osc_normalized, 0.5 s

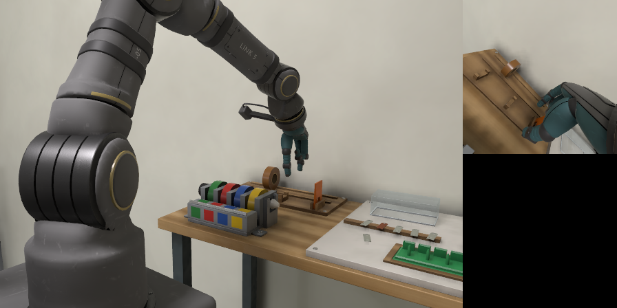R 582 39 87, -1 0 -100, 100 8 -1, 29, tips 13 11 105, 13 67 106, 6 36 62. Base. Camera -190 -418 301, 76 62 -20, 63 -77 0

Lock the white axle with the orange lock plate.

[0.143, -0.164, -0.017, 0.000, 0.000, 0.000, 0.29, 0.000, 0.000, 0.000, 0.000, 0.000, 0.000, 0.000, 0.000, 0.000, 0.000, 0.000, 0.000]
